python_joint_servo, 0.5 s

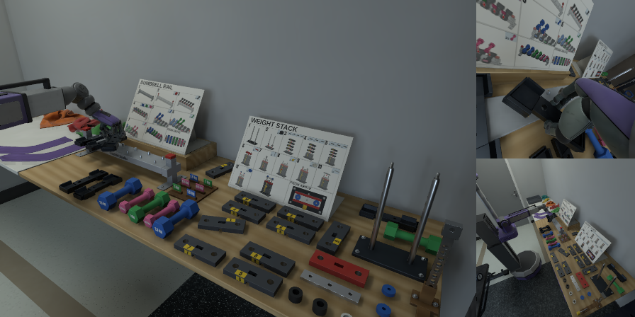R joints -10 88 130 -35 -75 72, 725 21 143, 0 1 -100, 54 -84 0, 28, tips 15 24 122, 24 68 123, 7 68 123, -8 29 64, -17 31 57. Torso joints 621. Base. Camera -146 -1029 630, 81 42 -41, 47 -88 2
arm.servo_j([-0.171, 1.543, 0.130, -0.605, -1.306, 1.262])
arm.gripper.move(0.028)
arm.move_thumb(0.015, 0.024, 0.122)
arm.move_index(0.024, 0.068, 0.123)
arm.move_middle(0.007, 0.068, 0.123)
arm.move_ring(-0.008, 0.029, 0.064)
arm.move_little(-0.017, 0.031, 0.057)
torso.move(0.621)
base.move(0.000, 0.000, 0.000)

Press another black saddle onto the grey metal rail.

arm.servo_j([-0.119, 1.524, 0.216, -0.642, -1.601, 1.699])
arm.gripper.move(0.014)
arm.move_thumb(0.017, 0.048, 0.113)
arm.move_index(0.023, 0.055, 0.120)
arm.move_middle(0.006, 0.055, 0.119)
arm.move_ring(-0.008, 0.029, 0.063)
